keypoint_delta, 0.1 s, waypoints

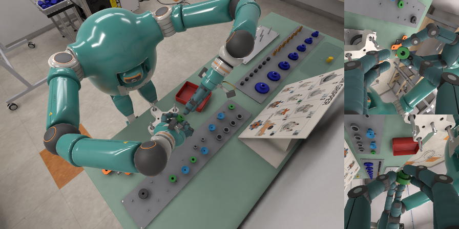R 0 521 270, 27 65 71, -90 -9 43, 15, tips 0 -16 145, 12 11 144, -12 21 147. L 33 490 303, -57 71 -41, -30 -64 -71, 37, tips 0 27 146, 12 -27 147, -12 -27 147. Base. Camera 756, -4 87 50, 100 5 0

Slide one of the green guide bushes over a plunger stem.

R500500500487499506513501494t500508497i500501500m500487496 L497503498502504504500498497t500500500i500500500m500500500 B500500500
